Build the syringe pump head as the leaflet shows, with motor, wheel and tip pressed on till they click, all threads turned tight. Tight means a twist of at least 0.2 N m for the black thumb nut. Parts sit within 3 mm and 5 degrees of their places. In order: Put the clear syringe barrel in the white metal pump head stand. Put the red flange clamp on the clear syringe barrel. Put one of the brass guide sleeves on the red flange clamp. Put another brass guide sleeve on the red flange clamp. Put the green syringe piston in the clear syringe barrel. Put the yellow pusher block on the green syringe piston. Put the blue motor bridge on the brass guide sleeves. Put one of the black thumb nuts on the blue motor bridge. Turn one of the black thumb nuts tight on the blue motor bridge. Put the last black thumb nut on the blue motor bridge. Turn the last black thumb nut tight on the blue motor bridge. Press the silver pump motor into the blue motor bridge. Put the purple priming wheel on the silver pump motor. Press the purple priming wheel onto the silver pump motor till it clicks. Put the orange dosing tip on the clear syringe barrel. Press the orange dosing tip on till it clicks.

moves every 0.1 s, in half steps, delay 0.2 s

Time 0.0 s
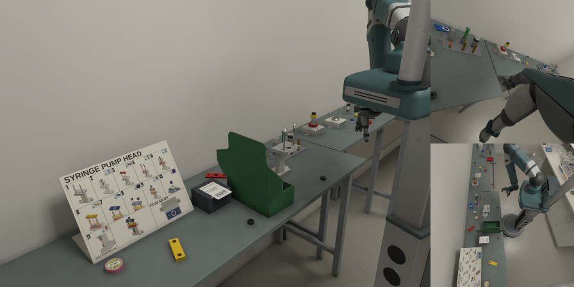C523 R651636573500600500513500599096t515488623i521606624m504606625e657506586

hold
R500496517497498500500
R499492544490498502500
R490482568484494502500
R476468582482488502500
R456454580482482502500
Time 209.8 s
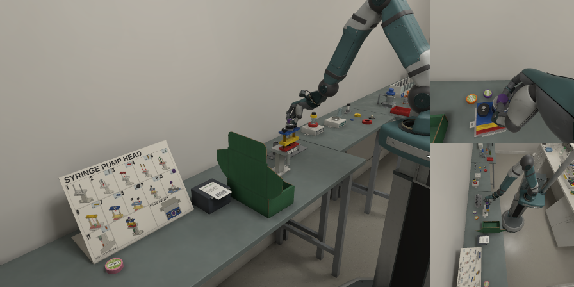C523 R577626589454589493485500599008t517531606i518563608m506545563e635504533

Rt499492500i499508499m500499503
Ri499508499m500498507
Rt500497499i500504499m500498508
Ri500500499m500500506
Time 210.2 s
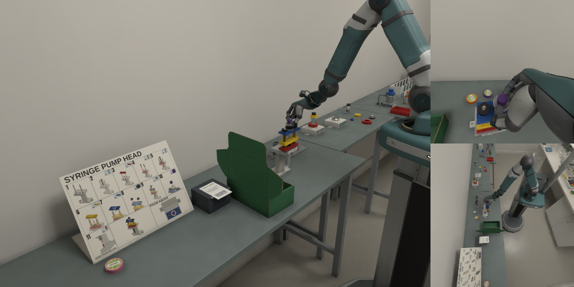C523 R577626589454589493485500599019t516524607i517570608m506544566e635504533

R501492501i500498500m500500504
R501476504m500500503
R501472504m500500502
hold
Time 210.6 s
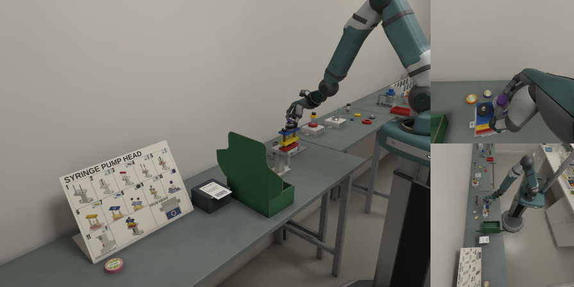C523 R577624589454589493485500599019t517523606i517570607m506543573e637503532

hold
hold
hold
Rt501505500i501495500
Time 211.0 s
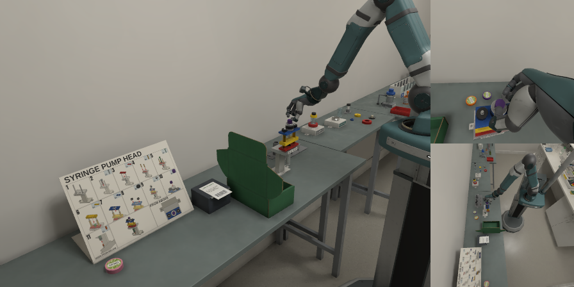C523 R577622590454589493485500599018t517523606i517570608m506543574e638502531

hold
Ri501495500
Rt500502500i500495500
Rt500502500i500495500
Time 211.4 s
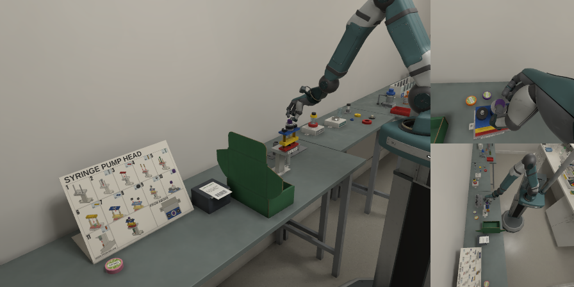C523 R577622590454589493485500599012t517528606i518565608m506543574e638502531

Rt500502500i500495500
Rt500503500i500495500
Rt500504500i500495500
Rt500504500i500495500
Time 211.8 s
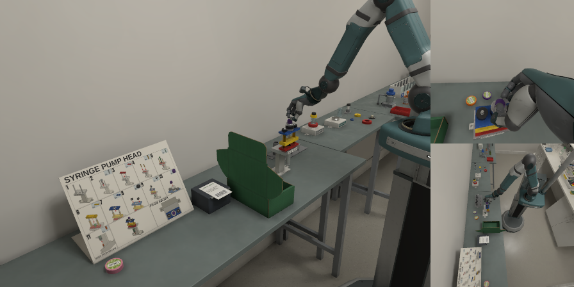C523 R577622590454589493485500599006t517530606i518559608m506543574e638502531

Rt501504500i501495500
Ri501495500
Rt500503500
Rt500503500
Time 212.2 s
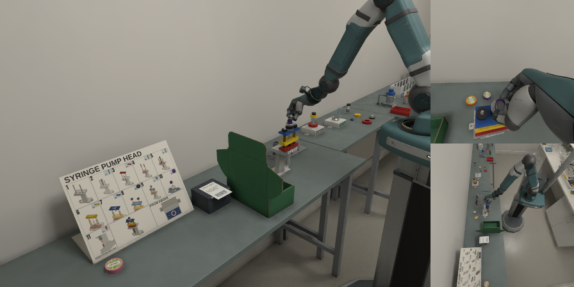C523 R577622590454589493485500599000t518535607i519554608m506543574e638502531

Rt500504500
Rt500504500i500499500
R500504500t500504500
R500510500t500500499i500499499
R499512501t500502498i500496498m500500499
